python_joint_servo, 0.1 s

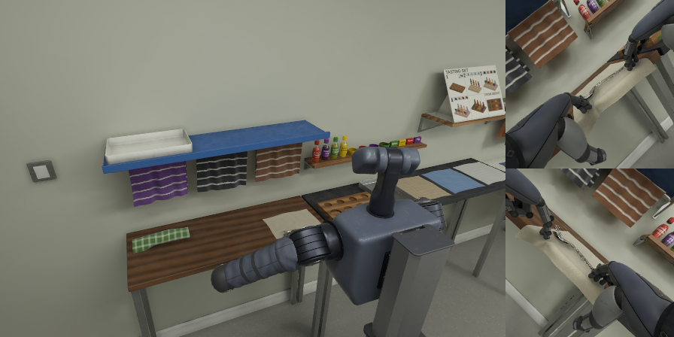R joints 56 46 -105 134 -19 -76 94, 421 -85 842, 41 12 -90, 87 25 43, 81, tips 15 -1 125, 21 94 125, 4 95 125, -13 95 122, -27 95 107. L joints 36 49 -88 136 -25 -76 84, 407 100 842, 43 -9 -90, -88 19 -44, 80, tips 15 1 124, 24 -95 126, 6 -94 125, -10 -41 66, -22 -39 60. Torso joints 682. Base. Camera -568 616 1816, 84 -29 -45, -32 -95 -1
right.servo_j([0.969, 0.808, -1.835, 2.330, -0.340, -1.322, 1.638])
right.gripper.move(0.081)
right.move_thumb(0.015, -0.001, 0.125)
right.move_index(0.021, 0.094, 0.125)
right.move_middle(0.004, 0.095, 0.125)
right.move_ring(-0.013, 0.095, 0.122)
right.move_little(-0.027, 0.095, 0.107)
left.servo_j([0.632, 0.852, -1.532, 2.371, -0.429, -1.325, 1.474])
left.gripper.move(0.080)
left.move_thumb(0.015, 0.001, 0.124)
left.move_index(0.024, -0.095, 0.126)
left.move_middle(0.006, -0.094, 0.125)
left.move_ring(-0.010, -0.041, 0.066)
left.move_little(-0.022, -0.039, 0.060)
torso.move(0.682)
base.move(0.000, 0.000, 0.000)

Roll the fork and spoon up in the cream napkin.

right.servo_j([0.970, 0.807, -1.837, 2.322, -0.311, -1.312, 1.635])
right.gripper.move(0.065)
right.move_index(0.021, 0.088, 0.126)
right.move_middle(0.004, 0.086, 0.125)
right.move_little(-0.028, 0.096, 0.107)
left.servo_j([0.635, 0.850, -1.532, 2.363, -0.402, -1.321, 1.471])
left.gripper.move(0.065)
left.move_index(0.024, -0.094, 0.126)
left.move_middle(0.007, -0.084, 0.125)
left.move_ring(-0.010, -0.040, 0.065)
left.move_little(-0.021, -0.039, 0.059)
